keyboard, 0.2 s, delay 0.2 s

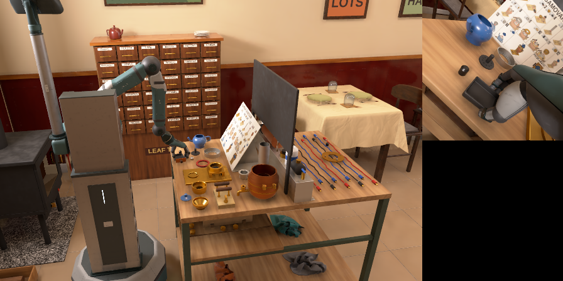R -194 956 1770, -1 100 2, 96 0 29, 43, tips 15 18 124, 21 75 125, 4 76 125. Base. Camera 974, 0 43 90, 100 1 0

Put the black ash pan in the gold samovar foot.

> r14 x15
